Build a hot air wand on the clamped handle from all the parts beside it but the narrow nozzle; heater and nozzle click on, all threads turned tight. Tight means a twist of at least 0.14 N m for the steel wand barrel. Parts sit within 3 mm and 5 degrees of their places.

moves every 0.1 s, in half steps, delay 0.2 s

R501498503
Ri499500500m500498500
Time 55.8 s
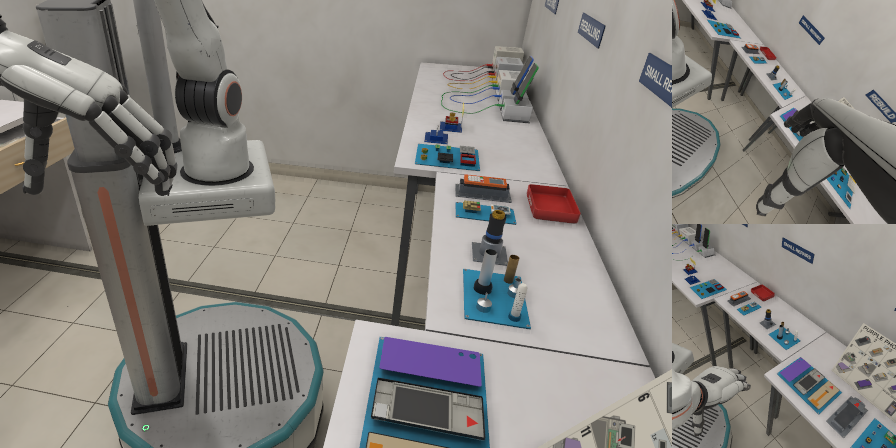C531 R425575394500600500598500521137t521485675i530648677m506649678r482650673l460647646e424499479

Ri497500500m500473498r500485502l500497502
R503500502i494500500m501437479r501441491l502469509
Ri493500499m502424446r502417458l509424494
Rm503447440r503432425l510415454
Rm502479459r502471436l506448436
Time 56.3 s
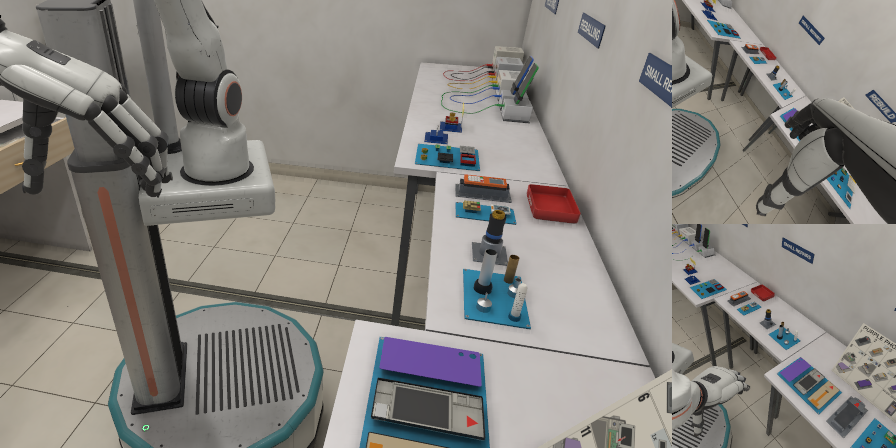C531 R425575394500600501598500521117t521484675i525648677m506598665r483605669l462624654e425499479

Rr501495468l501487452
Rm500499491l500501483
Ri500501500m500500493r501500497l501502492
R507498500500502500500t500506501i500496500
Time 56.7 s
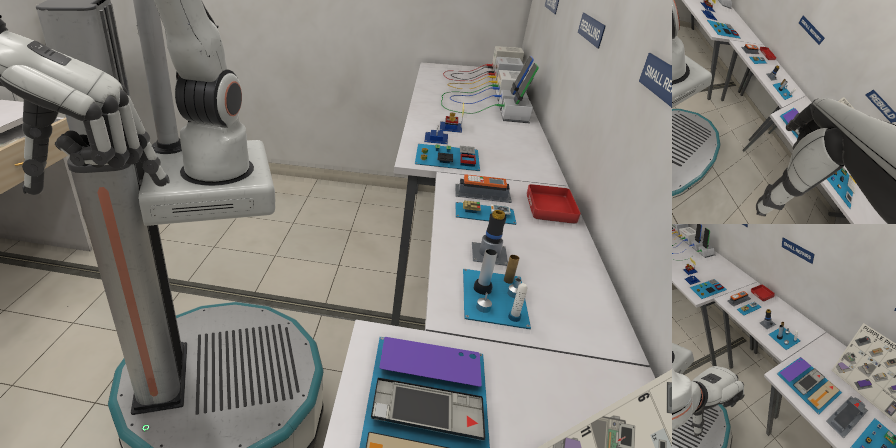C531 R425575394500600501598499521097t521484675i522643678m509562612r485557596l469554590e424499479

R515500495499504497500t500511501i500490500
R529502488498506496500t500514501i500488500
R543504480499510494500t500513500i500489500
R560506472499510494500t500512500i500488500
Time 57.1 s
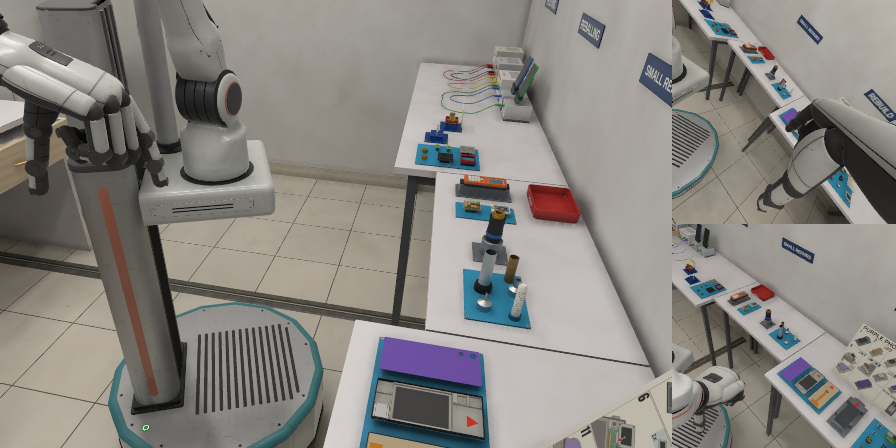C531 R427576393502600500598498519084t522493676i522635678m509562605r486557594l470556585e425499479

R577510468497510493500t500512500i500489500
R589510469497512493500t500513500i500489500
R595510470497512493500t500512500i500489500
R597510474495512492500t500510500i500488500
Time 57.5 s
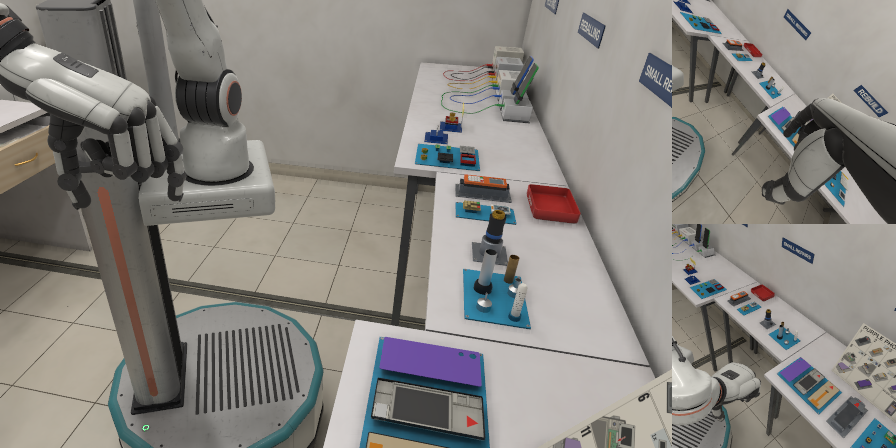C531 R442578386506600500599494511060t522509677i522620678m509562605r486557594l470556585e428499477

R599510478495512492500t500510500i500490500
R600510485495512492500t500510500i500495500
R599510489496512491500t500503500i500495499
R600510492495512490500t501516497i502480496m500500497r499501497l500500497
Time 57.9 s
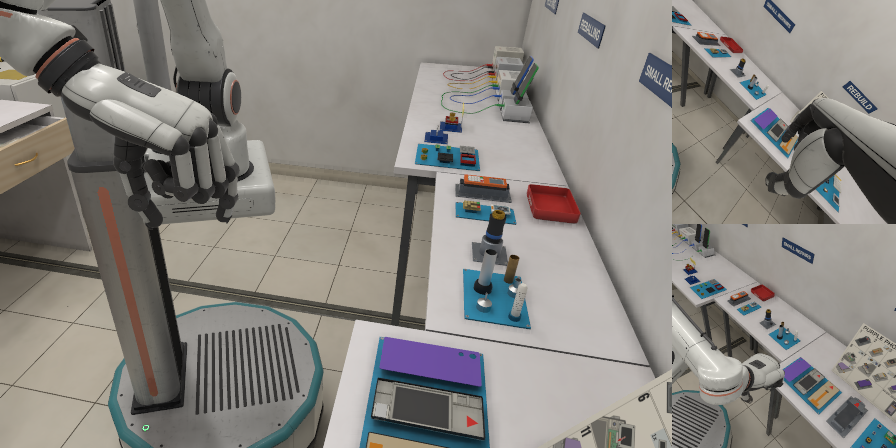C531 R463581380510600498600490502040t522523677i522606678m509562605r486557594l470556585e432499476

R602510496494512491500t499502500i499499500m500500501r499500500l500500499
R600512502495510492500t500512499i500492499m500500499r500500499l500500499
R603512506496510491500t499494502i498510502m500500502r500500502l500500502
R603514509496512491500t500495501
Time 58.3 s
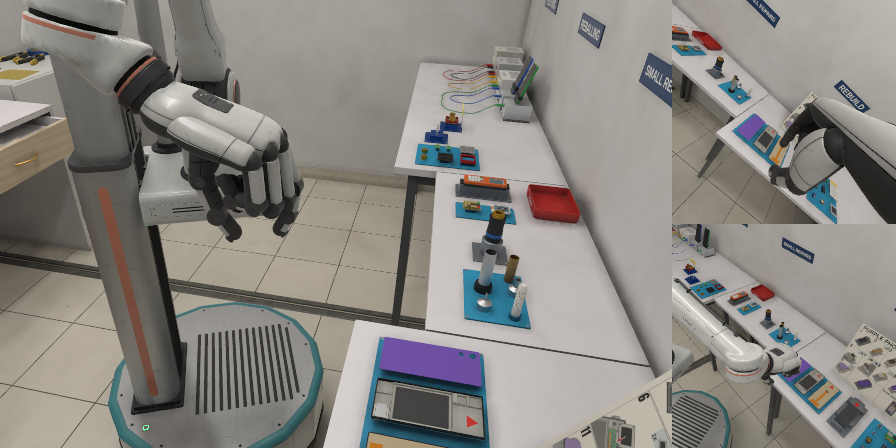C531 R485583378514599495599485494026t522533676i522597677m509562605r486557593l470556583e437499477

R600512514496512491500
R600514518496512491500l501500500
R598514522495512492500
R597514526495512492500
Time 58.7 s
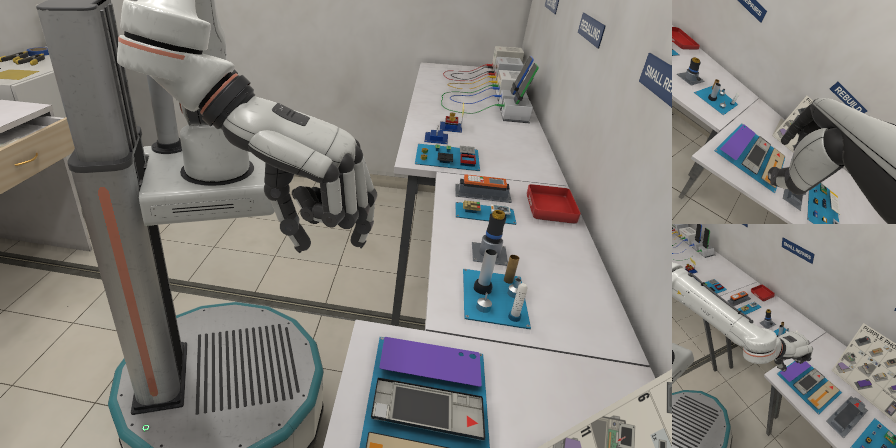C531 R508587379519598493597480486033t521529677i521604678m509562606r486557594l469556585e442498479

R598514529496512491500
R596516532496512491500
R593518536496512491500
R591520539496512491500
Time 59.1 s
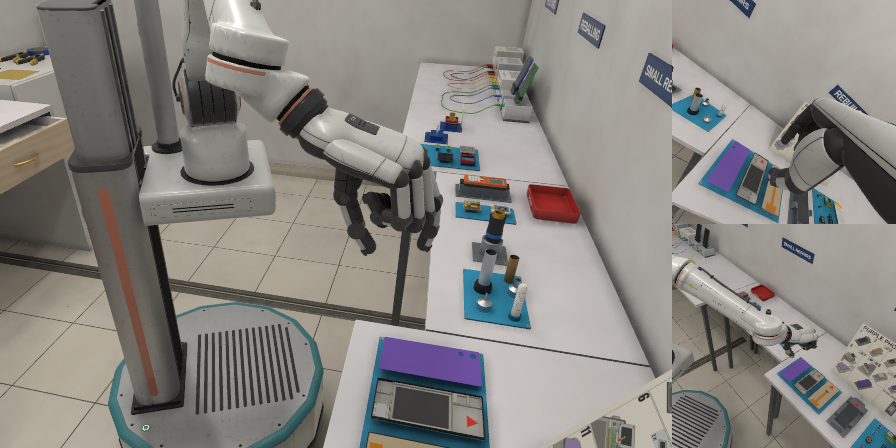C531 R530591384523597490594475477033t521529677i521604678m509562606r486557594l470556585e446498482

R591522543496510491500
R587524546496510491500
R583528545496512491500
R570528539496512491500
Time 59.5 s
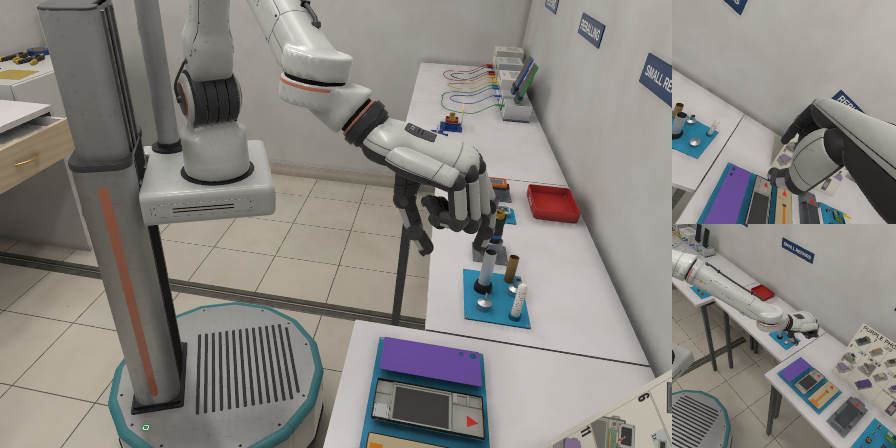C531 R550596392527595487591470470033t521529677i521604678m509562606r486557594l470556585e452498484

R554530534496512491500
R533526523497510493500
R516522515499506494500
R506514509498504496500
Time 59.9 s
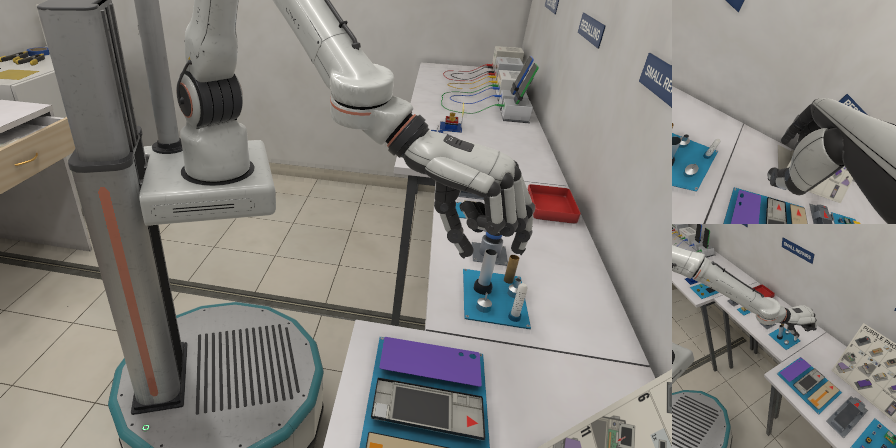C531 R564603400530594482586465462033t521529677i521604678m509562606r486557594l470556585e457499485

hold
hold
hold
hold
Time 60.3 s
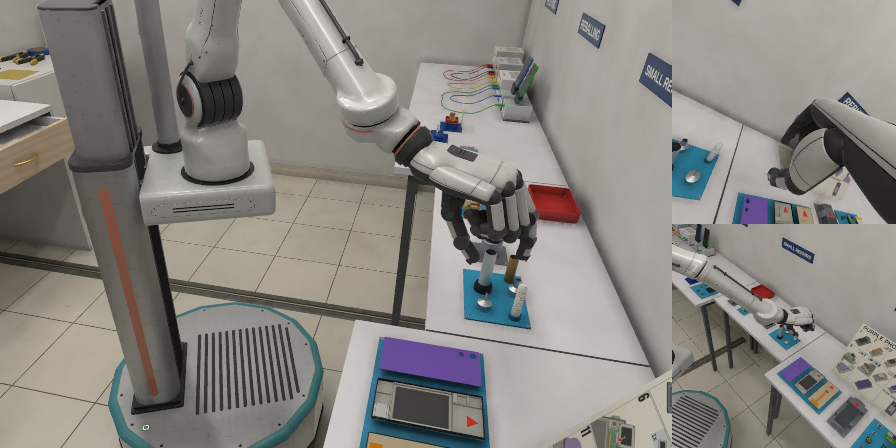C531 R566606401531593480584463461033t521529677i521604678m509562606r486557594l470556585e458499485

hold
hold
R499496502
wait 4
R504496498500502500500
R512494489497508501500
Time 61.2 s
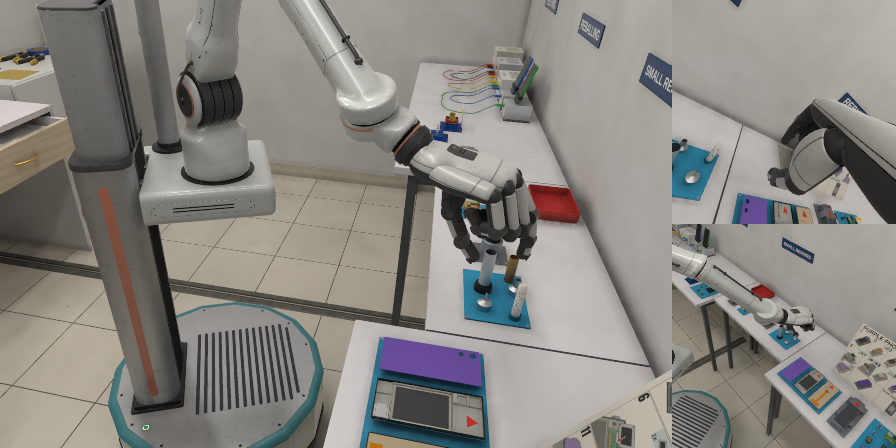C531 R566605401531593481584463461033t521529677i521604678m509562606r486557594l470556585e457499485

R521492482496512502500
R527492479498514503500
R532494480498516506500
R535496486500518507500
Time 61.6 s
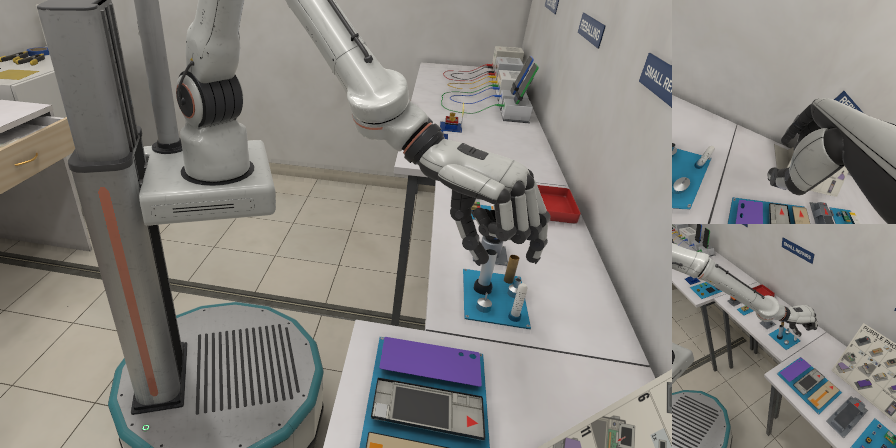C531 R570604397528593477581464454033t521529677i521604678m509562606r486557594l470556585e460500484

R536500495502518508500
R538504507505518510500
R538508522510516514500
R539510536515512514500
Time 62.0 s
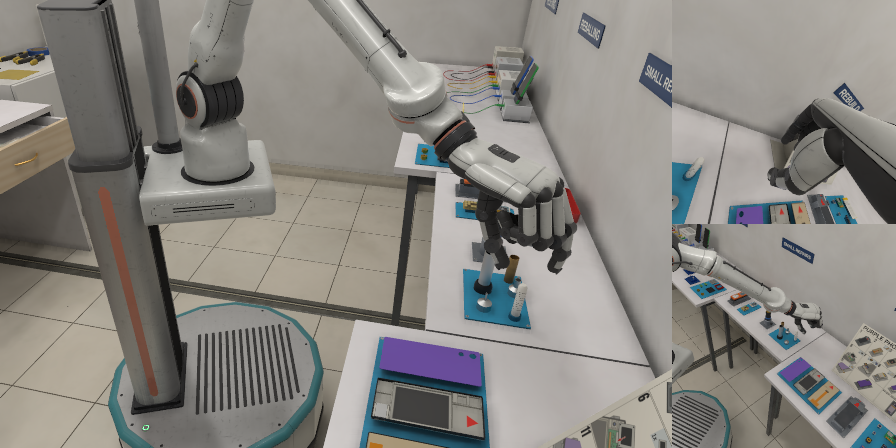C531 R578606396518595477577471443033t521529677i521604678m509562606r486557594l470556585e467503483

R538514552516506515500
R537516561518504513500
R531514563519502512500
R525514561518498509500
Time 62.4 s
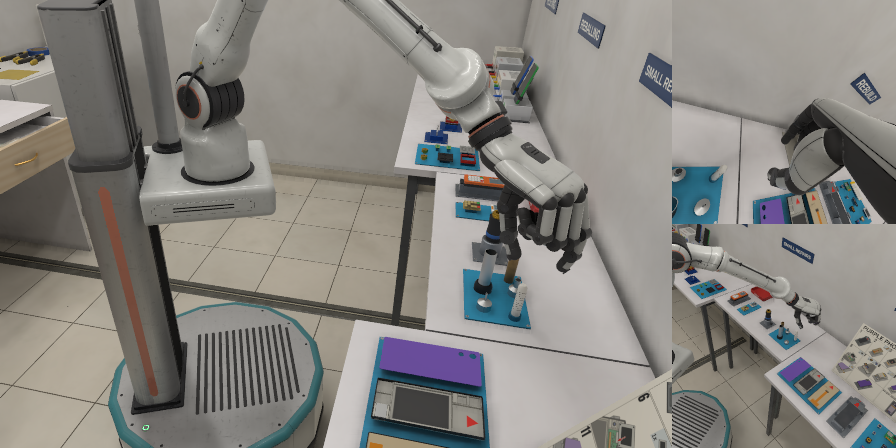C531 R586610407506599488575488435033t521529677i521604678m509562606r486557594l470556585e474506484

R520508551515498507500
R512504536510498504500
R506502520506498502500
hold
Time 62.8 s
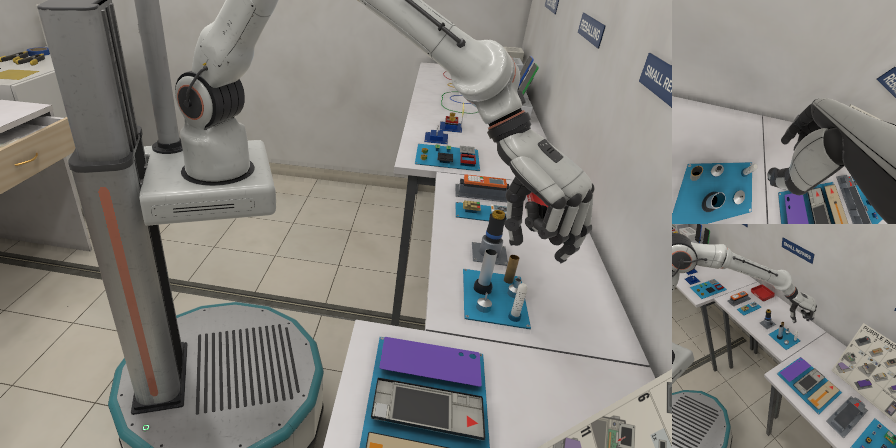C531 R590613419500600499576499435033t521529677i521604678m509562606r486557594l470556585e478509484

R497496501
hold
hold
hold
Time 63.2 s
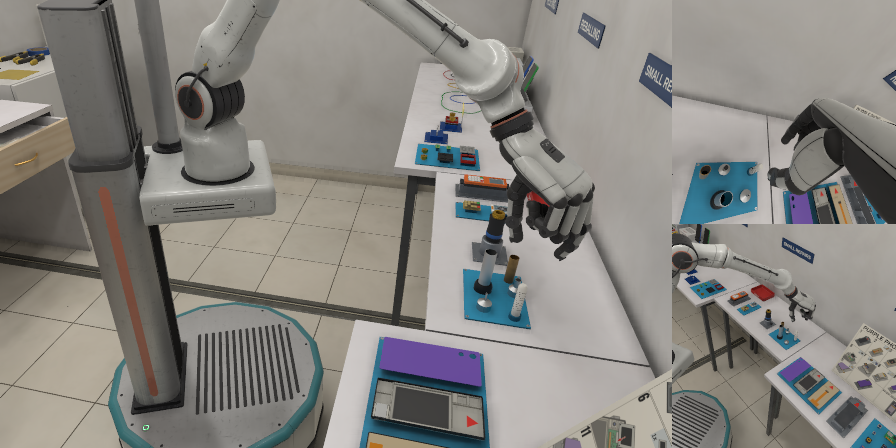C531 R590613420500600500576500435033t521529677i521604678m509562606r486557594l470556585e479509484

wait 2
R496496500
hold
R497498501
hold
Rt500503500i500497500
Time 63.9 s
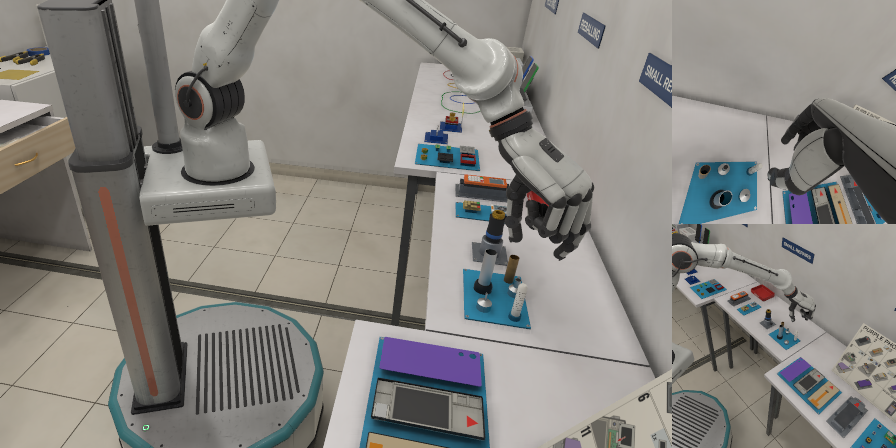C531 R590613419500600500576500435033t521529677i521604678m509562606r486557594l470556585e478509484

R498506503t500507500i500494500
R495520504i500494500
R495538504t500506500i500494500
R496550502t500505500i500494500
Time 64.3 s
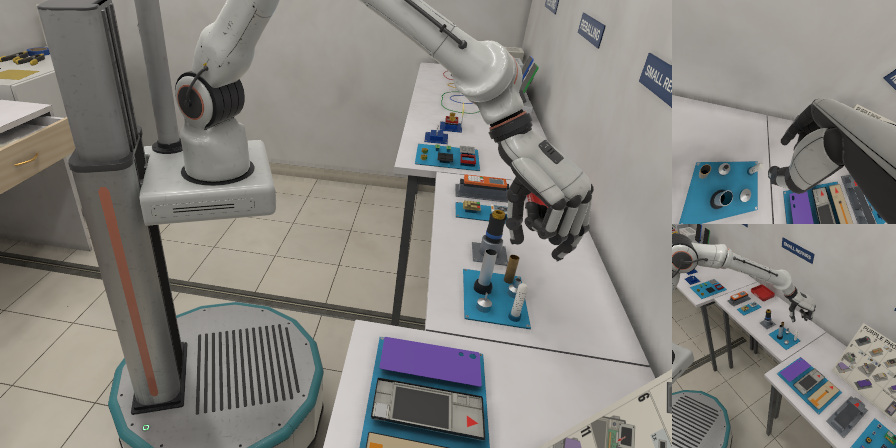C531 R590615420500600500576500435025t521534677i522599678m509561605r486557594l470556585e479509484

R496558502t500505500i500493500
R496560502t500505500i500493500
R498558503t500505500i500493500
R499554502t500505500i500493500
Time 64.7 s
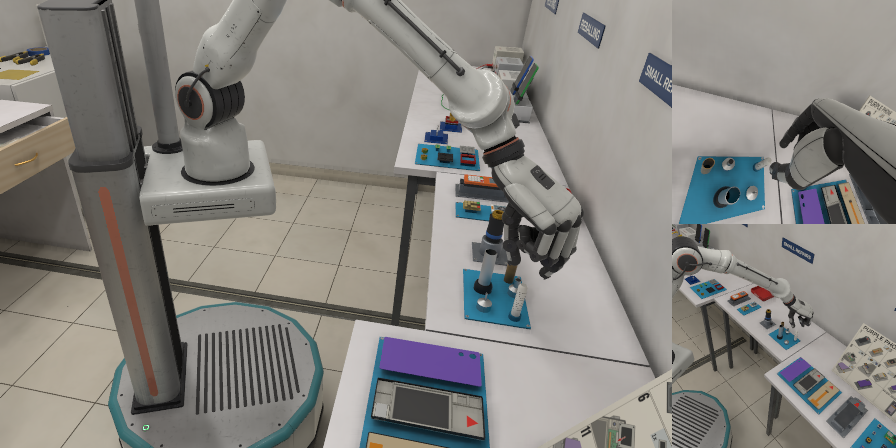C531 R590627420500600500576501435015t522540677i522592679m509561605r486557594l470556585e483512482

R497544501t500505500i501493500
R497530501t500505500i501493500
R497518501t500505500i501493500
R499508502t499505500i500493500
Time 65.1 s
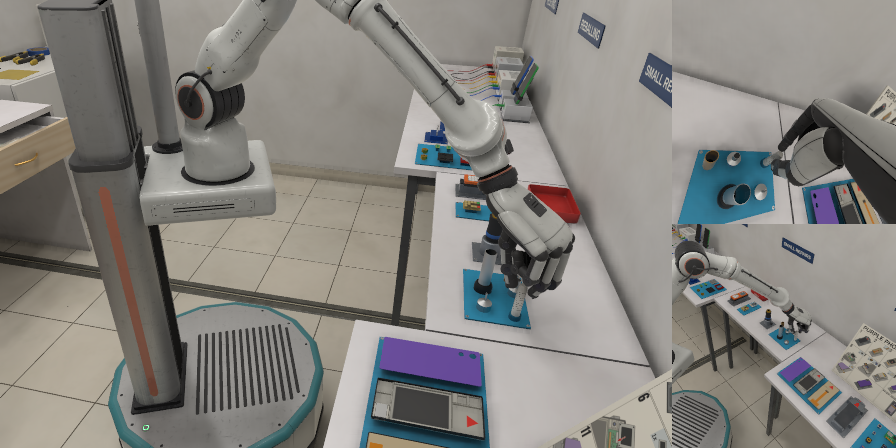C531 R590638420500600501576501435005t522547677i523583679m509562606r486557594l470556585e486516480

Rt500504499i500495498r500500499
Rt501509497i501491496m500500496r500500497l500500497
Rt502513495i502487494m500499495r500500496l501500496
R497500501m500500495r500500496
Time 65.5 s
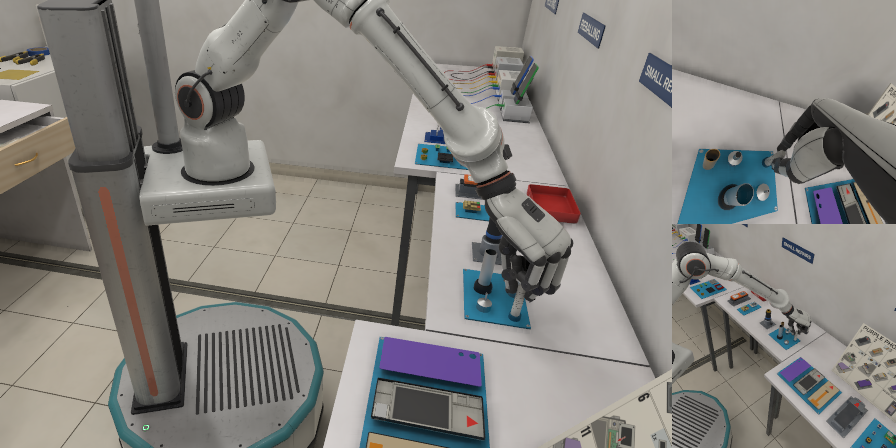C531 R590639420500600500576500435002t521548677i523581679m509562605r486557593l470556584e487516480

Rm500500495r500500496l501501496
Rm500500495r500500496
Ri502488496m500500496r500501496l501501497
R497490501m500500496r500501496l500501497
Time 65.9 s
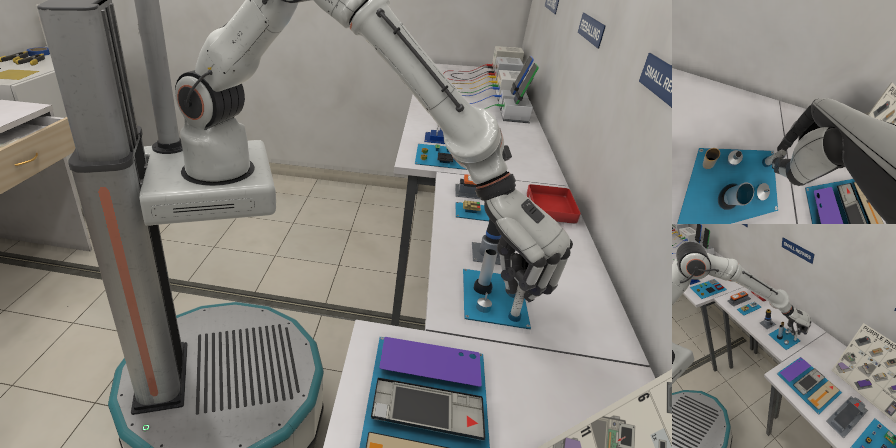C531 R590639420500600500576500435001t521548676i523580678m509562598r486557587l470557579e487516480

R499480502m500500496r500501496l500501497
R499466509498496499500m500500496r500501496l500501497
R502454520500492500500m500500496r500501497l500501497
R506448539500492500500
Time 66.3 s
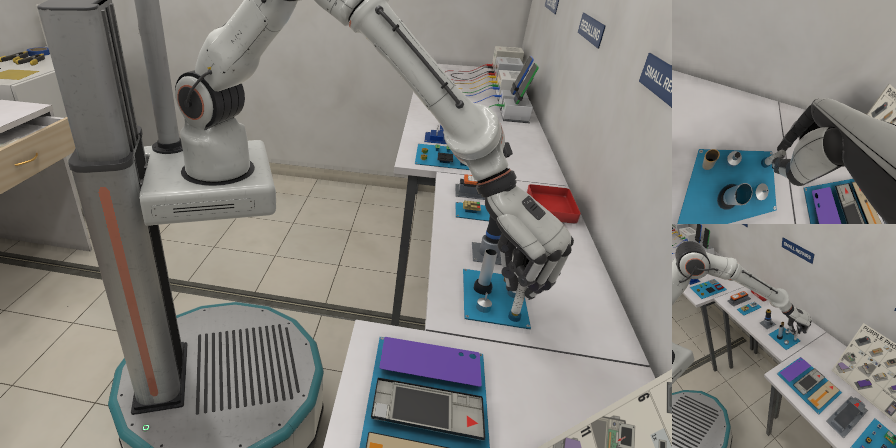C531 R590636421500600500577500436002t521548676i523580678m509562593r486558583l470558575e485515481

R510446559500492500500m500501497r499502498l500501498
R511448573499490502500
R509448579500490500500
R507452583502490501500
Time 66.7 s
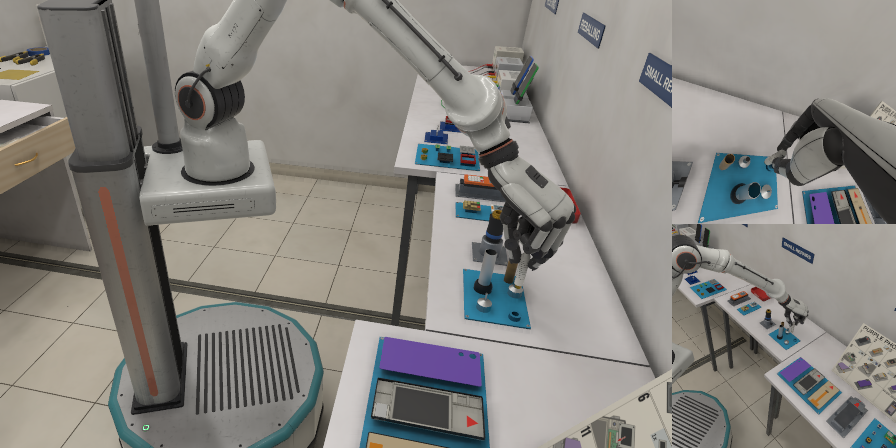C531 R592625432500600499581499442002t521548676i523580678m509563589r486560580l469559572e481509487

R507454583502490501500
R505456586502490501500
R502458587502490501500
R499460584502490501500
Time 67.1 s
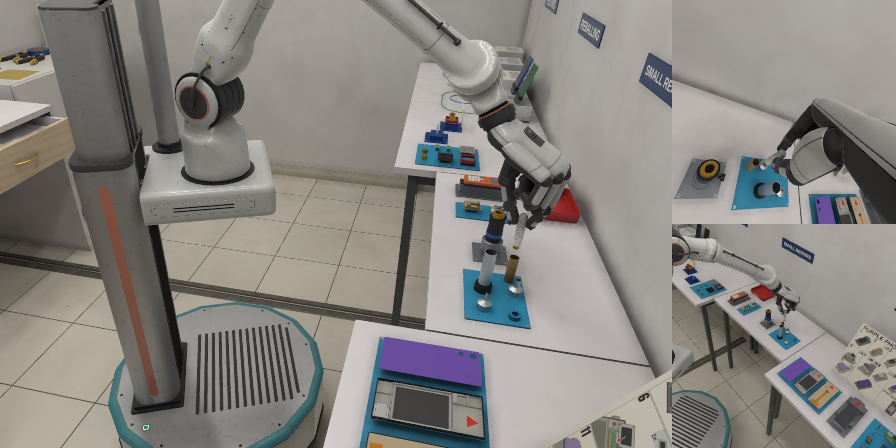C531 R594615450500600499585499448002t521548676i523580678m509563589r486560580l469559572e475504495

R498466582502490501500
R496474571502490501500
R495482561502490501500
R495494542503492499500
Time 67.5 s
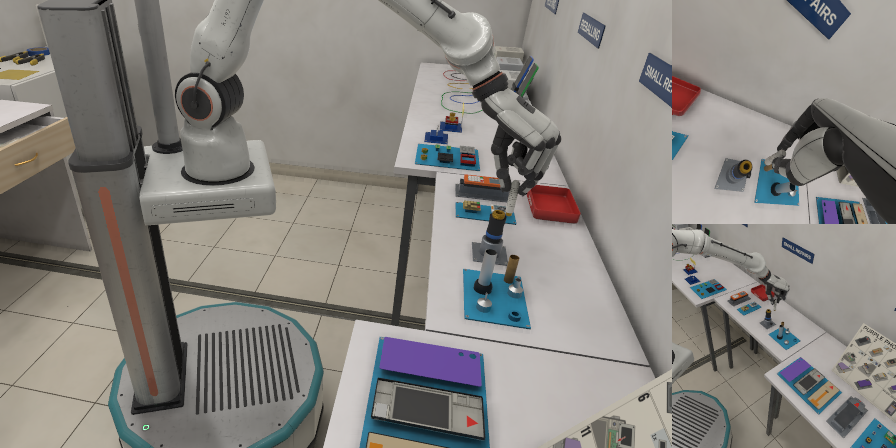C531 R594607467500600499589499454002t521548676i523580678m509563589r486560580l469559572e470500501

R497502524503494499500
R495508511
R498510503
hold
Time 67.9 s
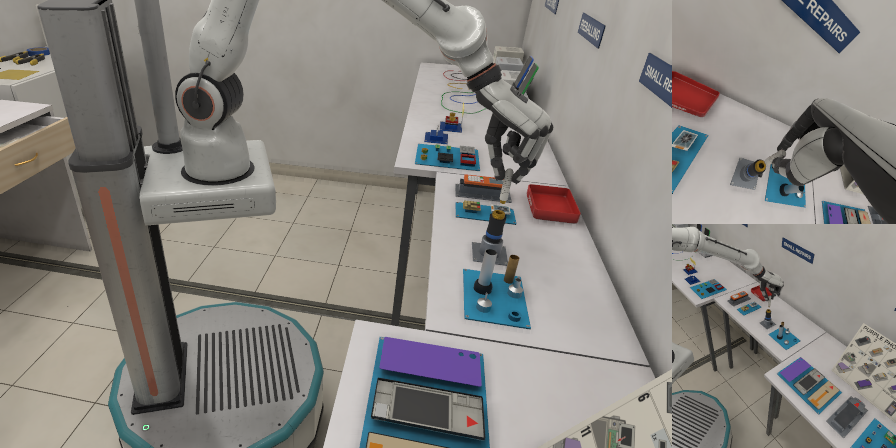C531 R593608474500600500591500458002t521548676i523580678m509563589r486560580l469559572e469500503

R498504499
hold
hold
hold
